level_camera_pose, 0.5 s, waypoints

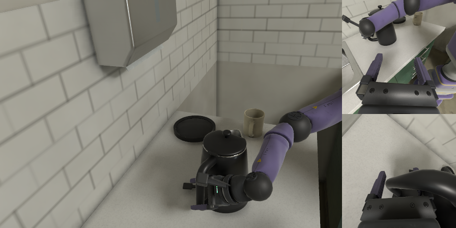R 22 547 516, -77 49 40, 5 -58 81, 58. L 368 445 320, -41 22 88, 90 23 36, 68. Camera 649, -4 50 87, 100 8 0
R505637379423549540505442581058 L592611330459522588590523536068

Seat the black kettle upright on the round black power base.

R505636379423550540504442581043
